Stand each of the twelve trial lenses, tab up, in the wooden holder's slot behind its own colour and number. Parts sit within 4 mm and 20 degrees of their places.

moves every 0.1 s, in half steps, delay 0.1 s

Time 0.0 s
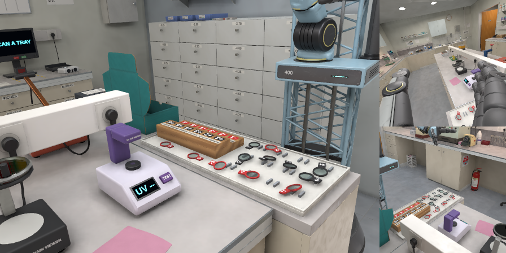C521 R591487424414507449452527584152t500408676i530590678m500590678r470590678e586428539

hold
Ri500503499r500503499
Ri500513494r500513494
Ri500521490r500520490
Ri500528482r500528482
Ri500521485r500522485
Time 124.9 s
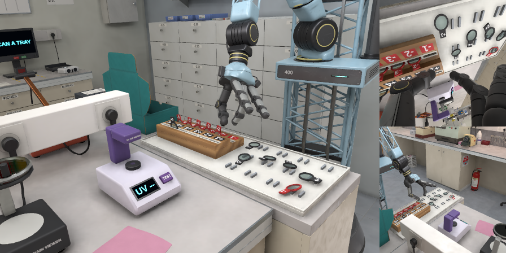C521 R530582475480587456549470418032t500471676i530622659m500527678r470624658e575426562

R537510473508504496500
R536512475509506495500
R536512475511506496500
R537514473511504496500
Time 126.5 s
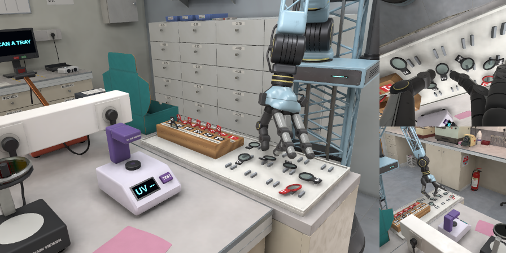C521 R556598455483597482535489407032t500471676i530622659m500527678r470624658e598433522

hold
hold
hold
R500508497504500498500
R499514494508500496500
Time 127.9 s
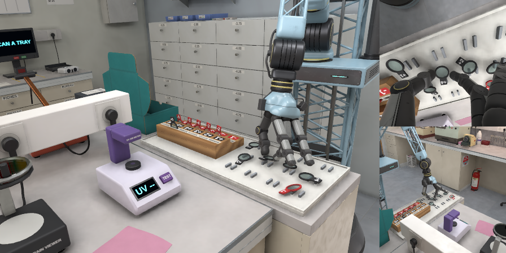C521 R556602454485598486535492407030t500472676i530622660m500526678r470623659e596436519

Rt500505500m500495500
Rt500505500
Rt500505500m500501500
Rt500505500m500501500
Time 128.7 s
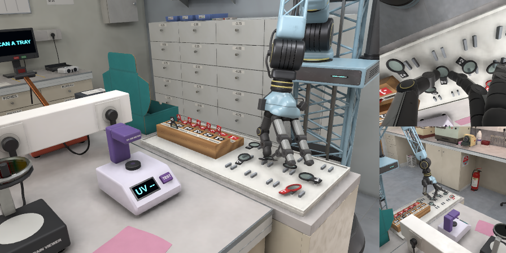C521 R556601454485598486535492407017t500483676i530621660m500523678r470623659e596436519

Rt500505498i500501499m500491497r500499500
Rt500506497i500498502m500489496r500496503
Ri500496504m500489497r500494505
Rt500507497i500495504m500489497r500495504
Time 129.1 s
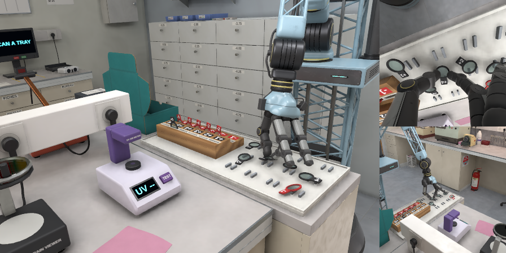C521 R556601454485598486535492407014t500483676i530619662m500520677r470617664e596436519

Rt500508497i500494505m500488496r500497502
Ri500494504m500487495r500497502
Rt500509496i500495503r500497502
hold
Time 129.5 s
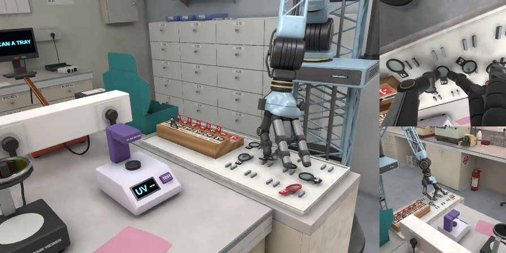C521 R556601454485598486535492407014t500483676i530611668m500520678r470609670e596436519

Ri500493504
Ri500492505r500501499
hold
R500500500t500508497i500494503m500488496
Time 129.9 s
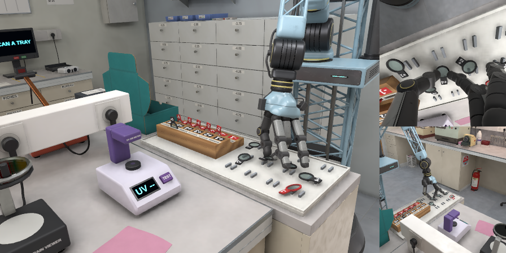C521 R556601454485598486535492407014t500483676i530603673m500520678r470604673e596436519

R502492501t500507497m500489496
R499484502501500498500t500506498i500497501m500491497
R482474506504494498500i500496501
R461468510506484499500t500505498i500496502m500492497
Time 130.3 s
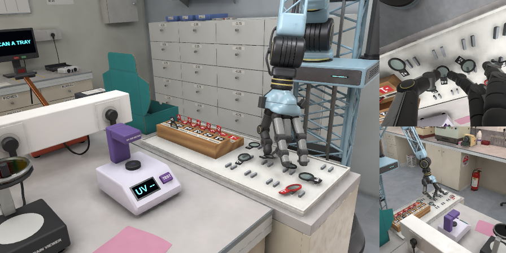C521 R555598454485598487537493407014t500483676i530598675m500520678r470603673e595435521

R437466514508474499500i500496502m500493497e457494537
R424468518511466496500i500499501e455502531
R415474519512460494500t500504498m500494498r500506496e446508529
R412478519512458494500i500502499
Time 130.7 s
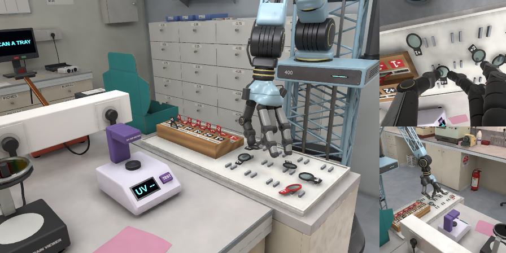C521 R543592458489599490554497416014t500483676i530595676m500520677r470603673e588434527

R412480519512456494500r500507496
R412482519511456493500i500502499
R419486517511460493500i500502499
R432492515508466493500i500502499
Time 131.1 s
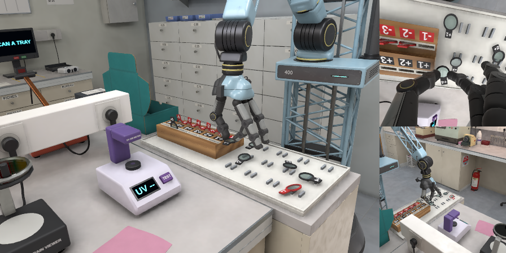C521 R523588463497600497580500439014t500483675i530597675m500520678r470609670e570439535

R453498511505474497500
R469504506504484498500
R485506503503490500500
hold
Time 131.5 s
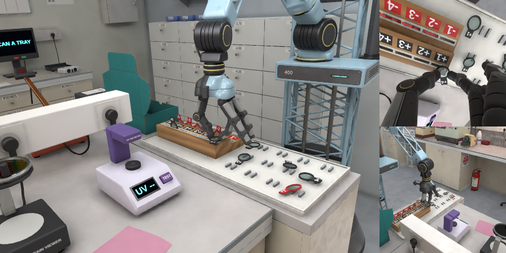C521 R516588464500600500587500451014t500483675i530598675m500520678r470610669e565443537

R499500502
R500498500
hold
hold
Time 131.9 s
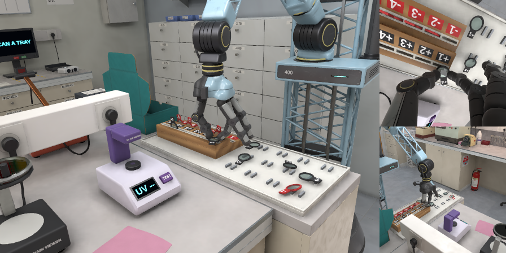C521 R515588464500600500588500452014t500483675i530599675m500520678r470610669e564443537

hold
R502504501
R503510500
R503510500
R501508498t500504499i500502499
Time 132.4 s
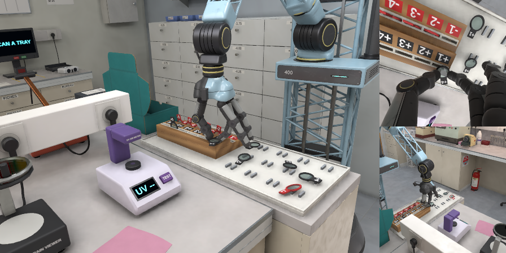C521 R516589464500600500587500452014t500483675i530599675m500520678r470610669e564444536

R500504500t500501500i500508496m500496499r500504497
Rt500495500i500516490m500501500r500508494
Rt500491500i500521486m500504500r500513490
Rt500491500i500519486r500512490
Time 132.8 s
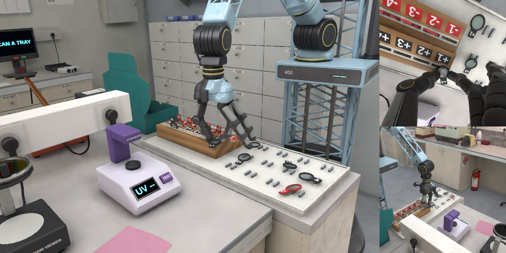C521 R516590464500600500587500452015t500481676i530609669m500520677r470614666e564444536

hold
hold
hold
hold
R500492500
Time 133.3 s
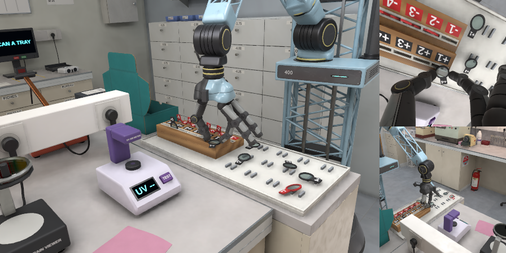C521 R516590464500600500588500452027t500473676i530624657m500524678r470624657e564444536

R500486500500504500500
R500480500504518498500
R500482497510536498500
R496484492514556498500
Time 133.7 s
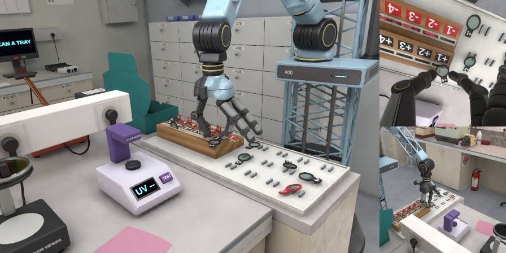C521 R516587464501600502583501444027t500473676i530624657m500524678r470624657e565443536

R495486491518570499500
R493488489520576503500
R494494488523578506500
R497496487524578509500
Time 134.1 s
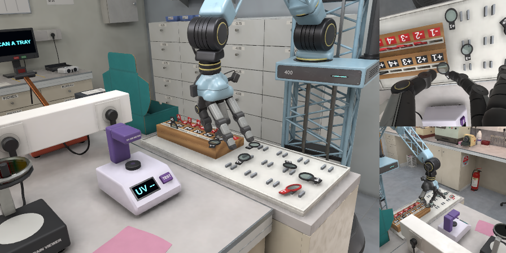C521 R514584462504599516539513409027t500473676i530624657m500524678r470624657e570447524

R497498487524576512500
R496498489524576514500
R497500487526574516500
R497502487526574518500
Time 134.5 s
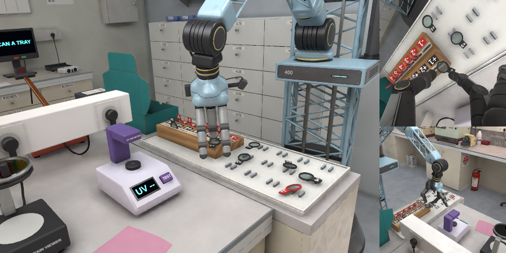C521 R514584461507596528490529405027t500473676i530624657m500524678r470624657e573452514

R497504487527572521500
R497506487526572526500
R497508487529572528500
R497508487529570531500
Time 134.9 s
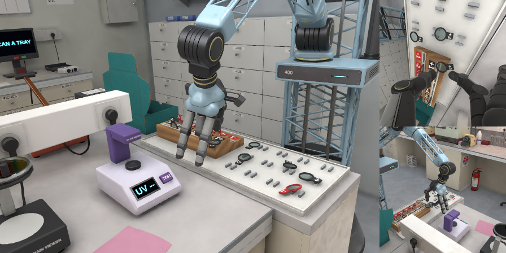C521 R514584458510590541439539431027t500473676i530624657m500524678r470625657e577463502

R496508489528568533500
R496510489528566535500
R498512490530564537500
R499516489530562537500
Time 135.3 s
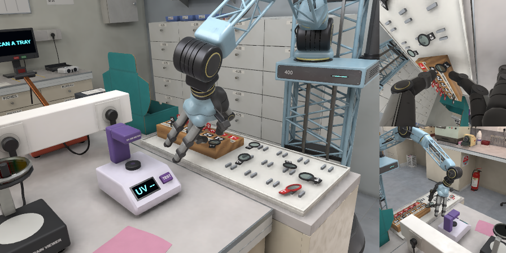C521 R513586456513583554407529478027t500473676i530624657m500524678r470625657e580476491

R496516492528558538500
R497518495524548534500
R498518496520538529500
R498518499513524518500
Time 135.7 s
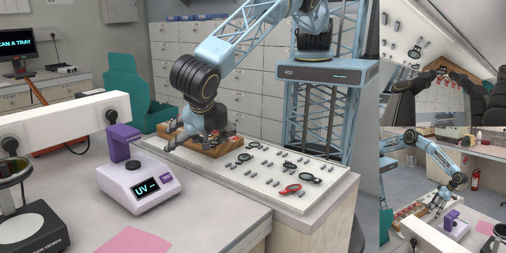C521 R513589454516575564402504519027t500473676i530624657m500524678r470625657e581491483

R500518500508512509500
hold
R500504500502502501500
hold
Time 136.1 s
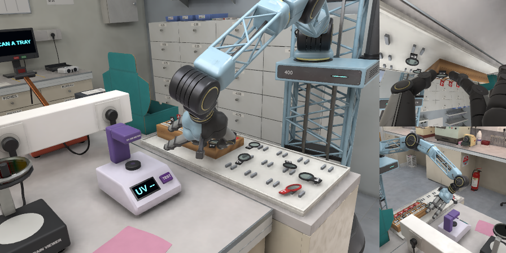C521 R513592454516573566404496527027t500473676i530624657m500524678r470625657e581497481

hold
hold
hold
R502506504500496500500
R503510505500494500500
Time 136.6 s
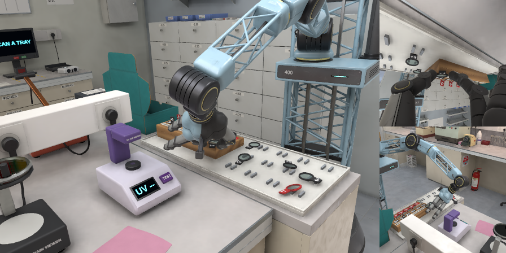C521 R512592454516573567404496527027t500473676i530624657m500524678r470625657e581497481

R502510504
R499508502t500501500m500499500
Rt500505500m500496500
hold
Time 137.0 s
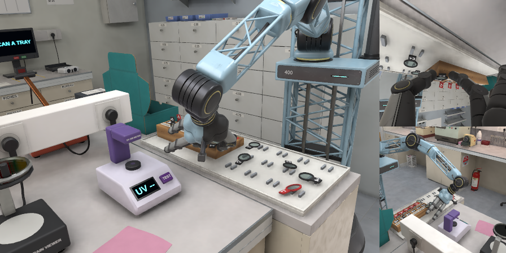C521 R513594455515573567403496525025t500474676i530624657m500523678r470625657e581498480

Rm500496500
Rt500505500m500496500
Rt500504500m500496500
Rt500504500m500496500
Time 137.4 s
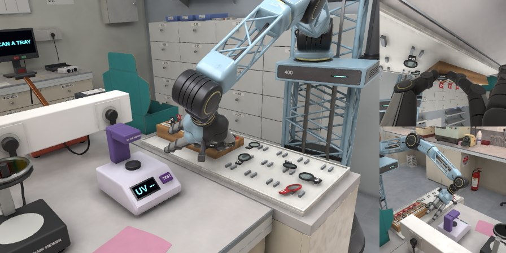C521 R513594455514573567403496525016t500479676i530624657m500519678r470625657e581498480

Rt500501500m500499500
Rt500503499i500498502m500495498r500497502
Rt500506497i500493506m500490496r500493506
R500498500t500507497m500489495r500493506
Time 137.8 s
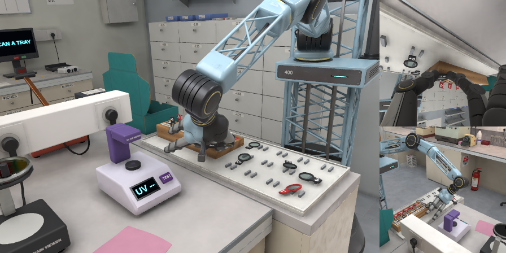C521 R513594455514573567403496525015t500480676i530624658m500518678r470623658e581498480

R500490500t500508497i500492506m500489496r500492506
R500482503499500502500t500507498i500492506r500492506
R496472512490500510500i500492506r500492506
R491466521481502521500i500492505r500492505e546410514
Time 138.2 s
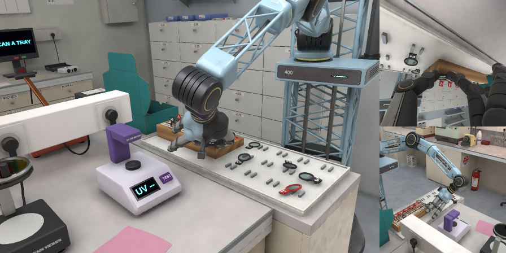C521 R512591456513575565403494525013t500481675i530613667m500517677r470613666e583493481

R488464531472504529500i500492505r500492505e566388520
R487470538467504532500i500492505r500492505e573382528
R482472545464506535500i500492505r500492505
R481474549461506538500i500493504r500492504
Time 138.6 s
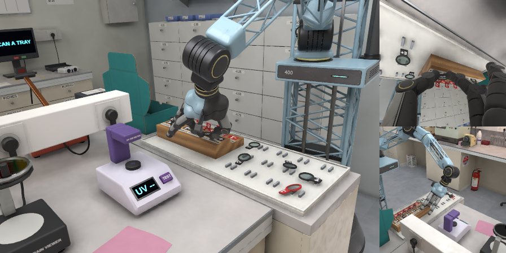C521 R510586462499587550406482530013t500481676i530605672m500517677r470605672e593475485

R479476552459506539500
R479480552457506537500
R477482554457508537500r500496501
R479486552456508536500
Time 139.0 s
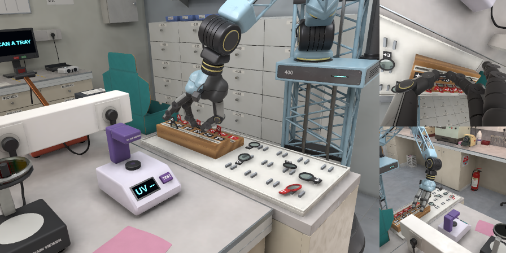C521 R504582473474594520417467544013t500481676i530599675m500517677r470597675e607448499

R481486549457508535500
R480488551457506532500
R480492548459506529500
R483494543464506525500
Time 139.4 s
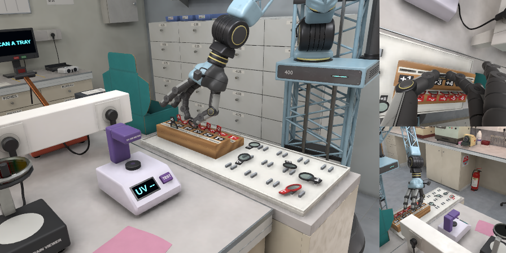C521 R500580481455589496426465557013t500481676i530599675m500517677r470594676e609438510

R487496536470504522500
R488498531472502519500
R485498532469502519500e444482560
R484500533467502519500e447494547
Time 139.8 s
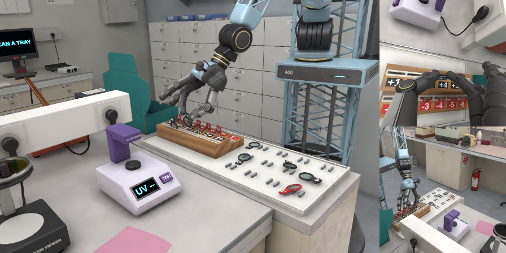C521 R496579489440577477434468568013t500481676i530599675m500517677r470594676e598429527

R490502525469502516500e450502534
R492504519477502512500
R493506512487500507500
hold
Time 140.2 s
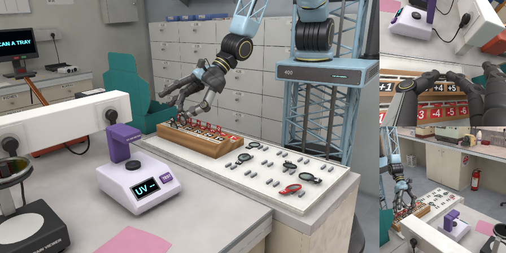C521 R494579493433566466437474573013t500481676i530599675m500517677r470594676e590430532

R500502503497500500500
hold
hold
hold
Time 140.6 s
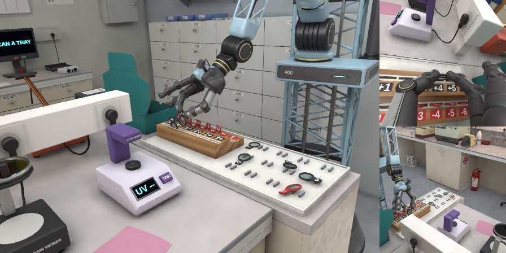C521 R494580494433565465437475574013t500481676i530599675m500517677r470594676e589430532

R500512497
R503524497
R501526498
R502518501
R500508500
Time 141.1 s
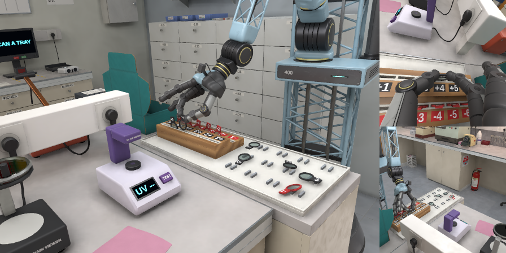C521 R494584493433566465437475574013t500481676i530599675m500517677r470594676e587433530

hold
hold
R502500501
hold
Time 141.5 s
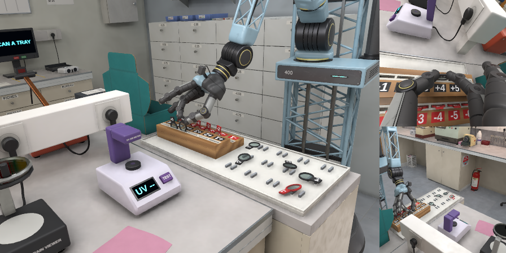C521 R494585493433565465437475574013t500481676i530599675m500517677r470594676e586433529

hold
R500508500
R500514500
R500516500
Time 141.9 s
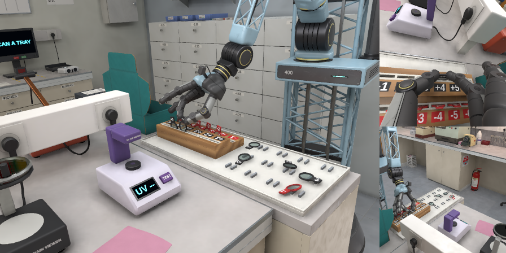C521 R494585493433565465437475574013t500481676i530599675m500517677r470594676e586434529

R500512500t500505498i500499500m500492498
R500506500t500502499m500497499
Rt500499500i500501500m500501500
R500502500i500501500
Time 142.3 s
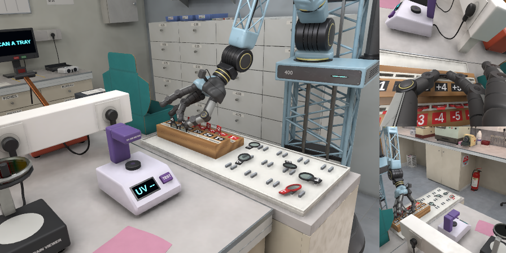C521 R494588493433565465437475574014t500480676i530598675m500518678r470594676e585435527

Rt500499500m500501500
Rt500499500m500501500
Rt500496500i500503498m500503500r500504498
Rt500496500
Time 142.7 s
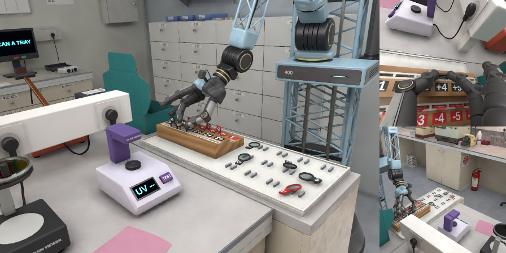C521 R494588493433565465437475574017t500479676i530599675m500520678r470594676e585436527

Ri500506497m500502500r500507497
Ri500514491r500516491
R502498501i500515490r500519489
R506486502i500516488
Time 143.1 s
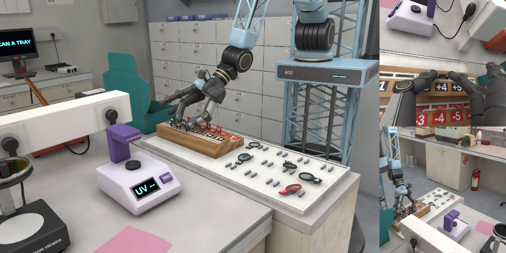C521 R494588493433565465437475574023t500476676i530609669m500522678r470605670e585436527

R512474502502498501500i500512491r500511492
R519474492512492502500i500508493r500509493
R522482482524484502500t500498500m500502500r500508494
R524490473539474503500t500496500i500502498m500505500
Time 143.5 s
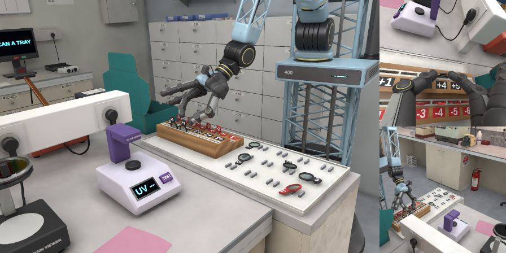C521 R497584492434567466435471570023t500475676i530623659m500522678r470621660e589433529

R528494469552464503500t500496500r500502498e562494470
R530496465557456502500i500501499e564498465
R532496464558452501500e565502460
R533500465557450500500
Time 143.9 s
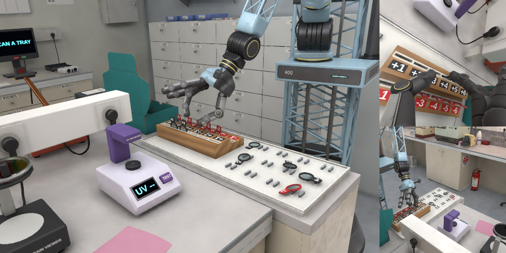C521 R504582485442578476419448528032t500472676i530624657m500527678r470620661e604431521

R534500464555448495500r500503497
R532502464552446493500r500503497
R532502464549444490500r500503497
R533504465546444488500r500503497
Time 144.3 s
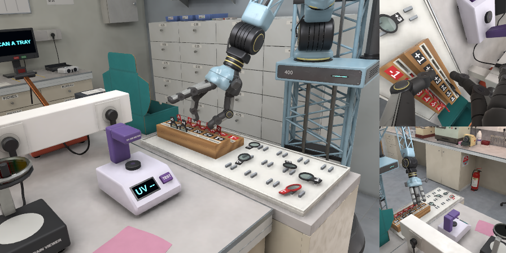C521 R511583479451586485416449481032t500471676i530624657m500527678r470619662e609431518

R533504465543442485500r500503497
R533506465539438483500r500503497
R532508464536436480500
R532510464533436478500
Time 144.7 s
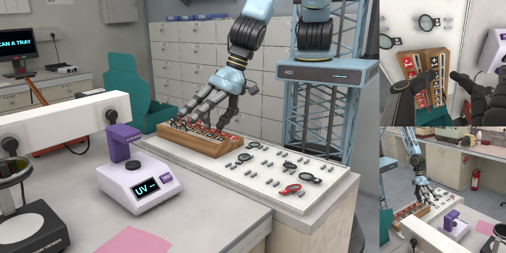C521 R518584472465594495431471434032t500471676i530624657m500527678r470616664e602431522

R533510465528436474500r500506495
R533512465524434473500r500506495
R530514465520434472500
R530518465517434470500r500505496
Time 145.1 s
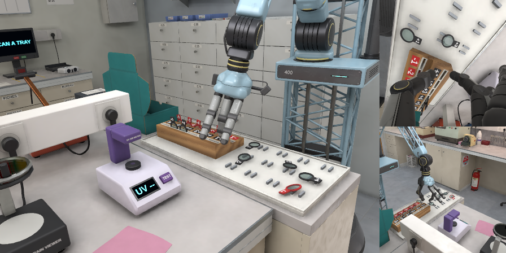C521 R525586465482598503468497405032t500471676i530624657m500527678r470618663e588434526

R530522465514434467500r500505496e428542504
R529524467508436468500r500505496e429546499
R529528470505440468500r500504496e430548500
R524528476501450473500r500503497e436548500
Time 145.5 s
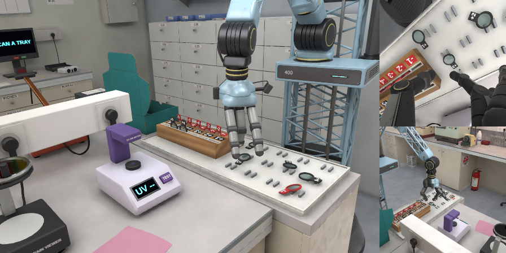C521 R532591457504599509521508403032t500471676i530624657m500527678r470622659e571445526

R517530483499460476500e447544499
R512528489498474483500e463534496
R508526493499488492500e478524495
R504518498
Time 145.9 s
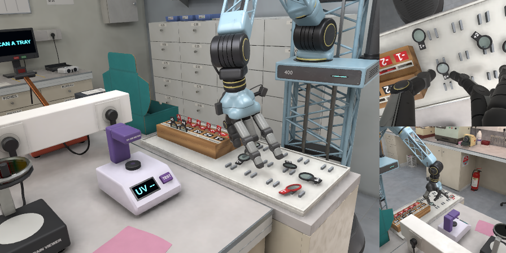C521 R535596455514598511541504409032t500471676i530624657m500527678r470624657e564451526

hold
hold
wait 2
R502506501503500500500
R504512501506498499500
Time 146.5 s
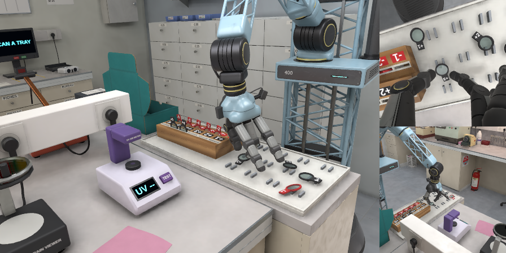C521 R535597455514598511542504409032t500471676i530624657m500527678r470624657e563453525

R504514501
R502512501
R500506503
R502504501
